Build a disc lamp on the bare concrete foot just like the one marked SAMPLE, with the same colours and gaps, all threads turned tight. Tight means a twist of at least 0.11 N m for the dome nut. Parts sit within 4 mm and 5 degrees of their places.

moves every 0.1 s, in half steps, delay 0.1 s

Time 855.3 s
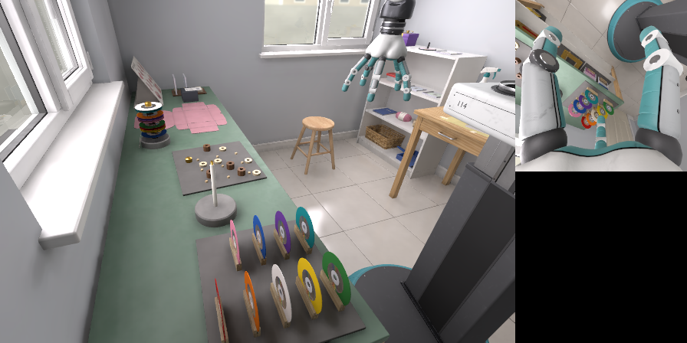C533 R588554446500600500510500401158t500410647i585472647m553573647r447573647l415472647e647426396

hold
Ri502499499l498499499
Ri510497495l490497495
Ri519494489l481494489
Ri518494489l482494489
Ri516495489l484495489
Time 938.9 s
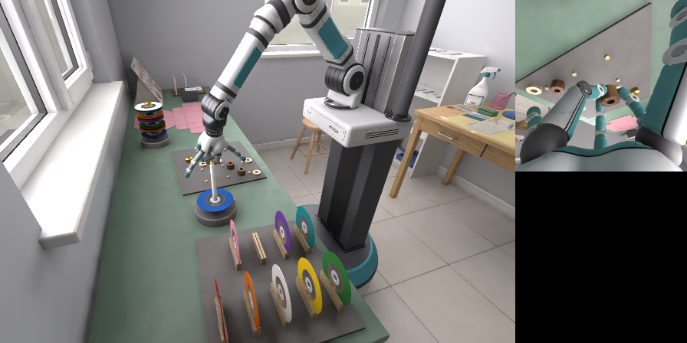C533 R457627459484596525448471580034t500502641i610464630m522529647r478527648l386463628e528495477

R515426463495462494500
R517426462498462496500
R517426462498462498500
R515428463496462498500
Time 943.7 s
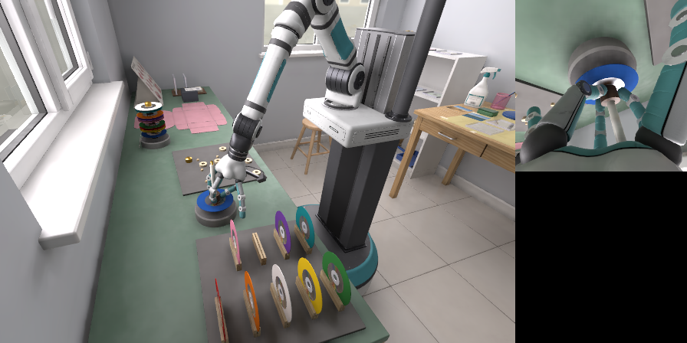C533 R471636418467594491411466471036t500503640i610464630m523531647r477528648l386463628e537494465

Rm502503500r499503500
Rm503504500r497505501
Rm503504500r496505501
Rm503504500
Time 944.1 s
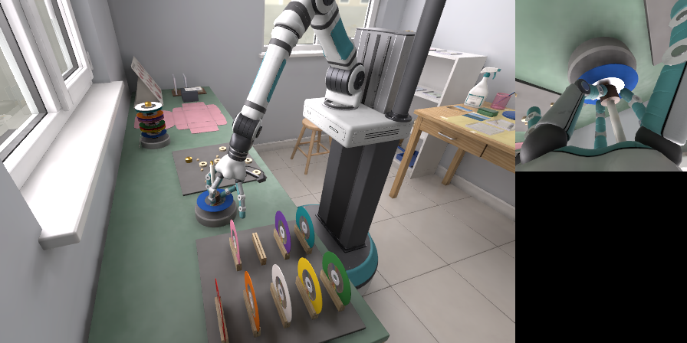C533 R471636418467594491411466471042t500502639i610464630m526535647r475532648l386463628e537494465

Rr497504500
hold
Rm501501500r498503500
Rm501501499r499503499
Rm501501499
Rm500501499r500502499
R509494505t500481507i503499499m497498500r503497500l501501501
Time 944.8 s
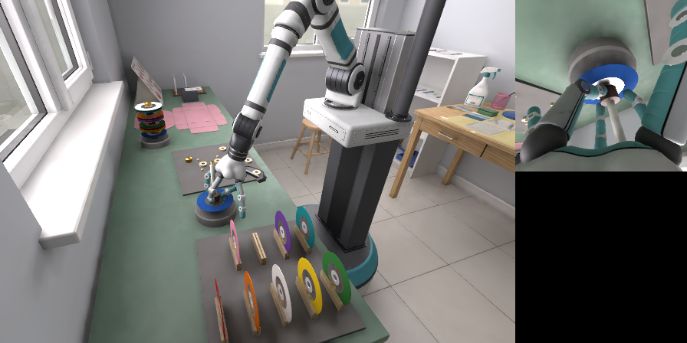C533 R471636418467594491411466471050t500502639i610464630m529538647r471539647l386463628e537494465

R531480513t500477507m495494500r505494500
R552464519m494492500r507491500
R566452520m494491500r507491500
R571448510m493491500r507491500
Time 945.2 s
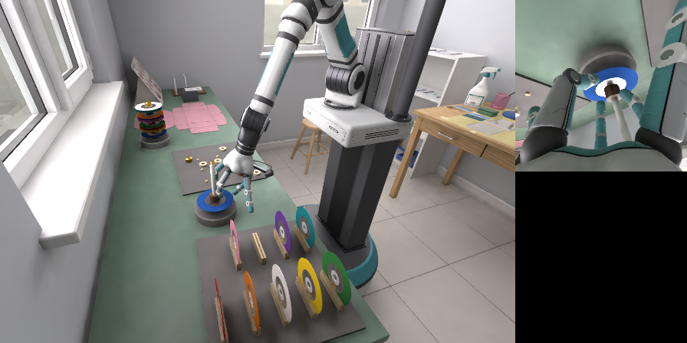C533 R478631421467594490411466471050t500481646i613464629m523533647r476532647l387464629e541490467

R567444482500500498500m493490500r507491499
R560444452500500496500m493490500r507490499
R552448427498500496500t500501500m498497500r502498500
R547454415498502496500t500508496i499500500m497496497r504495497l502500502
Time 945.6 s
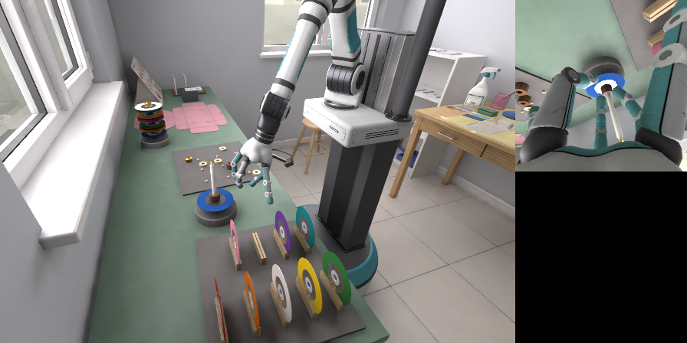C533 R492619415468594490410467471033t500480646i612464630m516522647r484521646l387464629e553482472

R544460410497502494500t500499500i501500499m499498500r501499500l500500501
R546468408497500494500t500497501m498497500r502497500
R548476405495500494500i503499497
R548482403495502494500t500499500m500499500r499500500
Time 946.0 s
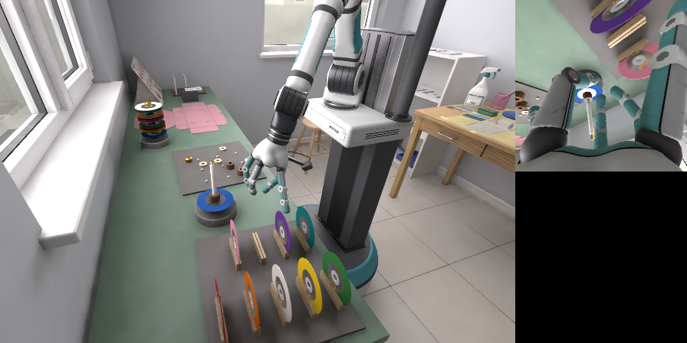C533 R502612394471595489409469472029t500480646i610465632m514519646r486519646l387464629e558482467

R548486403t500509496i501499499m496494497r504495497l503501502
R548488403498500496500t500500501i503499497m499499500r501499500l500499500
R548490405495500494500t500501500i502499498m499499500r501499500l500500499
R548494405495500494500t500494502i503499497m501502502r499501502l498499498
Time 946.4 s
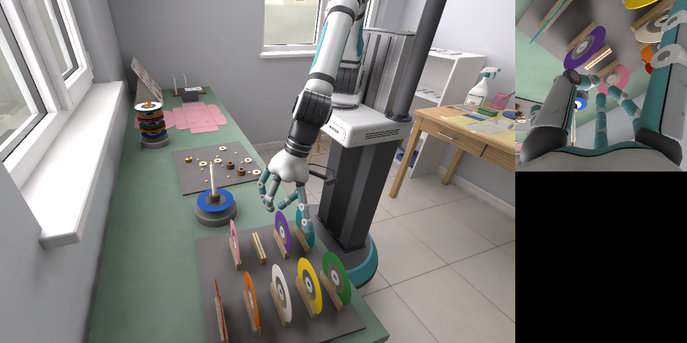C533 R512609373474596487408472474023t500483645i611464631m512516645r488517645l388463630e561487458

R548502405495502494500t500497501m500501501r500500501
R546510410l497499497
R541516418496500496500
R534518431
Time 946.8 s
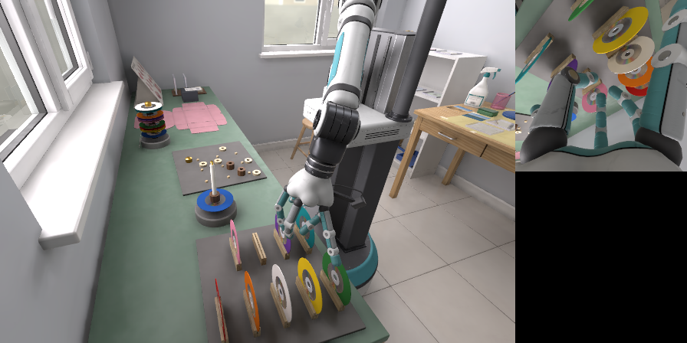C533 R522611353477596486407474476026t500479647i611464631m512517647r488517646l389464631e563496447

R527516445496500496500
R522514458
R515508470
R513504483
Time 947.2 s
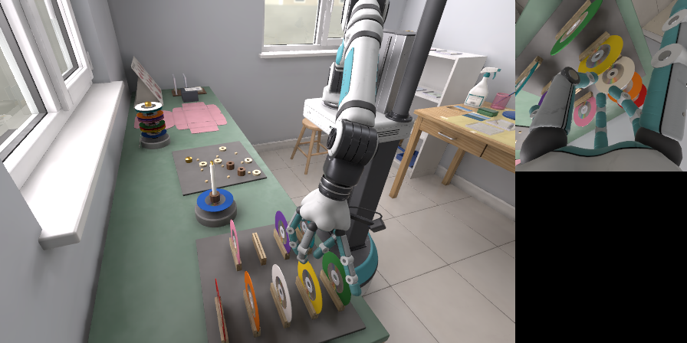C533 R527615341479597485406476476026t500479647i611464631m512517647r488517646l388464630e564504438

hold
R502498500
hold
hold
hold
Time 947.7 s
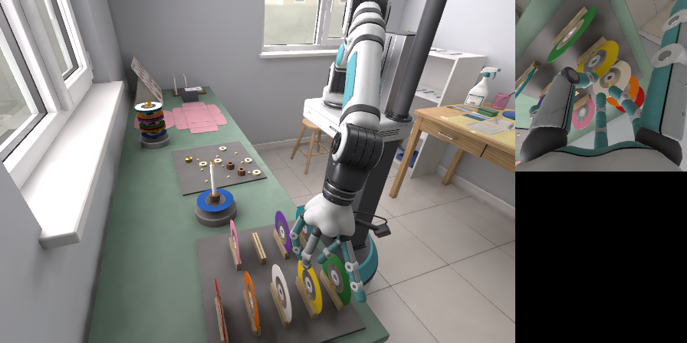C533 R528615339479596484406476476026t500479647i611464631m512517647r488517646l388464630e564506437

hold
R500496504
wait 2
R502512504t500501500i501500499m500499500l499500499
R502528504t500505500m498497500r502497500
R502536504t500505500m497496500
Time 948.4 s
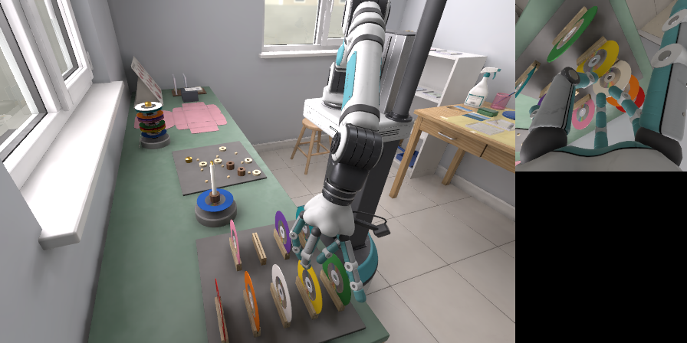C533 R528616339479596484406476476026t500479647i611464631m512517647r488517646l388464630e564506437

R502530502t500505500i502499498m497496500r503496500
R502516504t500505500m497496500r503496500
Rt500505500m497496500r503496500
Rt500505500m497495500r503496500
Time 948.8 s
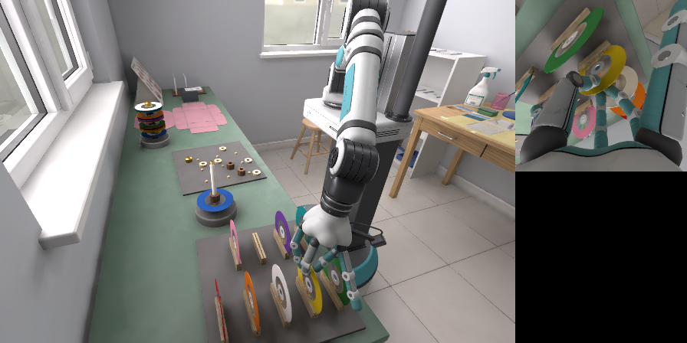C533 R528623339479596484406476476015t500485647i611464631m509513647r490513647l390464631e564509435

Rt500506500m497495500r503496500
Rt500506500m497495500r503496500
Rt500506499m495494501r504495499
Rt500501499m495495501r505494501
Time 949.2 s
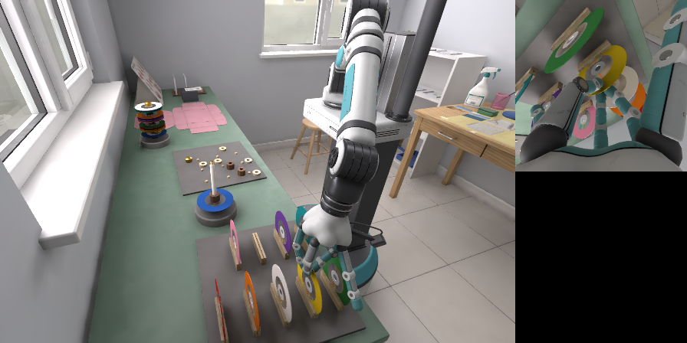C533 R528623340479596484406476476004t500492647i612464630m507508648r493509647l390464631e564509435

R500494502t500503498m496496497r504495500
R500472502t500509495i499500501m494493492r505494494l500500499
R500446502t500514492i496501504m491490489r508491490l503501502
R500424504t500514492i493503506m490489490r509490490l505502504
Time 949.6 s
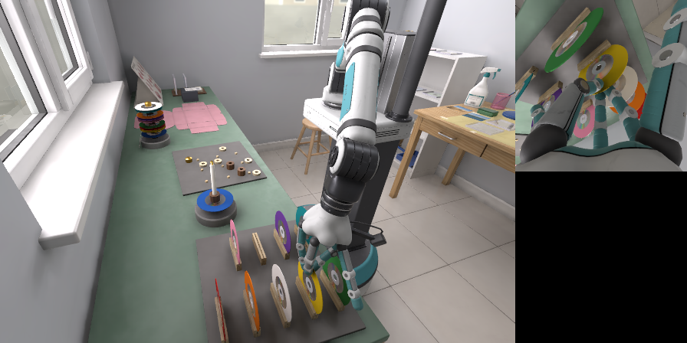C533 R528621339479596484406476476001t500493647i612463630m506506649r494506649l390464632e564508435

R500412504i493503506l505502504
R497398508498502498500t500511493i494502505m491488491l503501502
R493394515496506496500i494502505l501500501
R481412530488514495500i494502504
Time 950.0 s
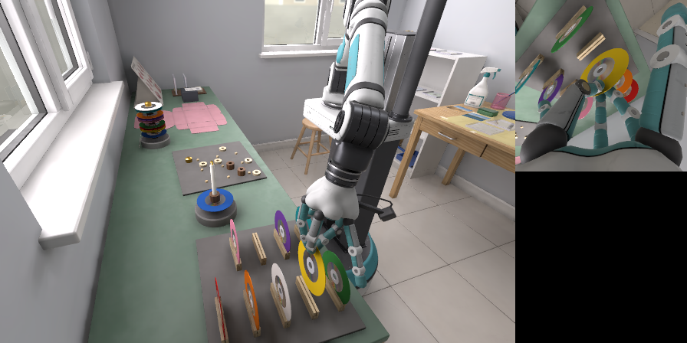C533 R528603340479596483406476477000t500496646i605466636m506507648r494508648l400468640e565500441

R472438543481522494500i497501502l499499499
R464466551479526492500
R463488554477528490500i497501502
R461500556477528488500
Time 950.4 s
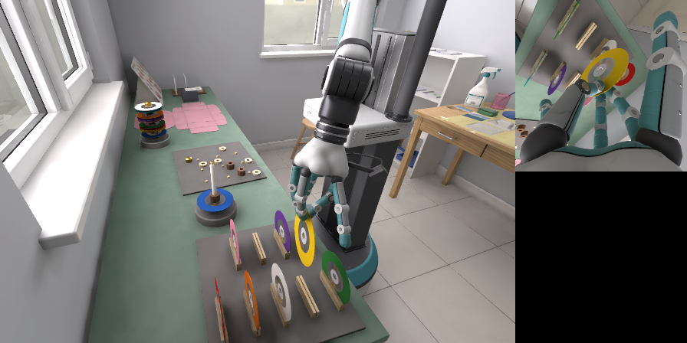C533 R522589347481595475403478493000t500496646i600468640m506507648r494508648l402468641e564489453

R463498556477528488500
R465498557477528486500
R465498557477526486500
R465498557477526486500
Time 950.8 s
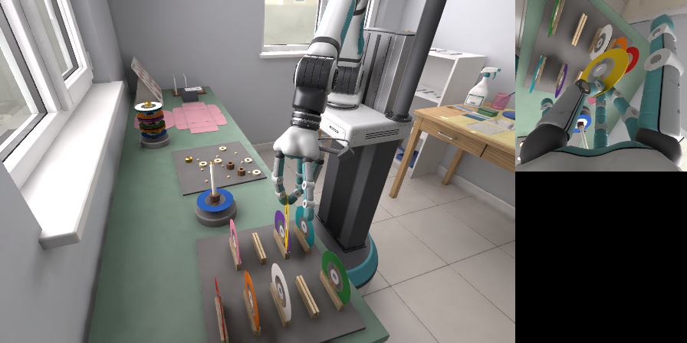C533 R514589359483591462402489517000t500496646i597469642m506507648r494508648l404468642e563483464

R467498559476526484500
R469500559478524482500
R469500559478524482500
R469500559478524480500
